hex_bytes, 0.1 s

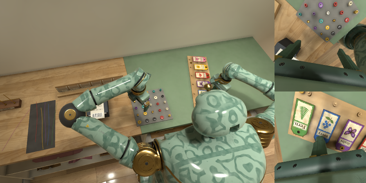R 501 927 543, -14 98 -10, -51 1 86, 0. L 20 780 397, 1 100 0, 68 0 -74, 110. Base. Camera 964, 2 86 51, 100 -2 0

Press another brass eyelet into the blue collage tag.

8007FF817800800800FFF800800800800800800000800800800
